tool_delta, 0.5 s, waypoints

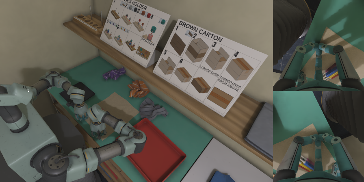R -179 1030 597, 0 100 0, -96 0 26, 0, tips 0 -7 144, 5 2 144, -5 2 144. L -307 1030 723, 0 100 0, -26 0 97, 0, tips 0 7 144, 5 -2 144, -5 -2 144. Base. Camera 1043, 4 71 70, 100 -6 0

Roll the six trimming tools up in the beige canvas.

R498499490500500500511t500514492i480489485m519490486 L498501491500500500511t500485491i480511485m520510485 B500500500
